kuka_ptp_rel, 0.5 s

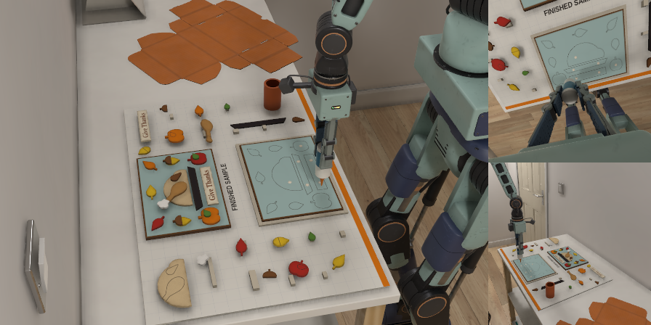R joints -30 28 -21 136 30 20 -17, 350 61 118, 0 0 -100, -1 -100 0, 30. Torso joints 439. Base. Camera 711 1060 1018, -14 -74 -66, -98 20 -1

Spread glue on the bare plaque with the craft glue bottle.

PTP_REL {A1 -3.15, A2 2.43, A3 1.19, A4 -2.34, A5 0.85, A6 -0.08, A7 3.80}
GRIP(26.1)
